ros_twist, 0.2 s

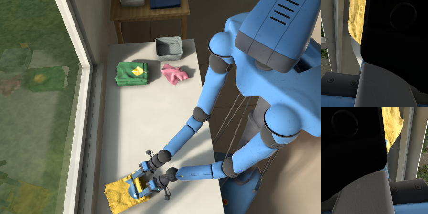R 641 -80 71, 84 -2 -54, 54 -1 84, 8. L 642 38 71, 84 -1 -54, -54 1 -84, 8. Base. Camera 673 570 1676, -18 -53 -83, -92 39 -5

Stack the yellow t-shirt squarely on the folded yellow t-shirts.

right_twist: {linear: {x: -0.011, y: 0.001, z: -0.011}, angular: {x: -0.01, y: -0.03, z: 0.01}}
right_gripper: {position: 0.004}
left_twist: {linear: {x: -0.010, y: 0.001, z: -0.009}, angular: {x: -0.01, y: -0.02, z: 0.00}}
left_gripper: {position: 0.005}
cmd_vel: {linear: {x: 0.000, y: 0.000}, angular: {z: 0.00}}
